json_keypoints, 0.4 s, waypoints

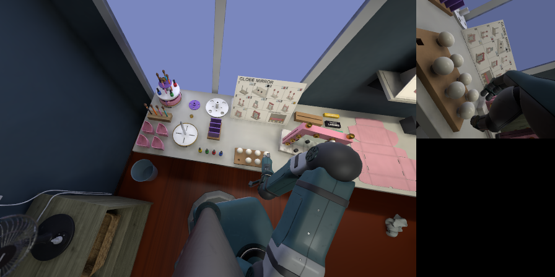R 334 355 87, 51 17 -84, 20 93 30, 44, tips 15 17 124, 24 76 125, 7 76 125. Base. Head 80 67. Camera -50 230 913, 7 38 -92, 99 -17 0
{"arm": {"points": [272.4, 335.1, 188.5, 327.3, 325.4, 77.6, 339.8, 384.8, 96.9], "thumb": [15.5, 17.1, 124.1], "index": [23.9, 75.8, 125.1], "middle": [6.8, 75.8, 124.8]}, "base": [0.0, 0.0, 0.000], "head": [1.398, 1.169]}

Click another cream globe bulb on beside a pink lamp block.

{"arm": {"points": [288.4, 344.4, 144.0, 342.7, 333.7, 32.9, 356.3, 393.2, 52.2], "thumb": [15.5, 17.5, 124.2], "index": [23.9, 76.3, 125.2], "middle": [6.8, 75.9, 124.8]}, "head": [1.397, 1.169]}
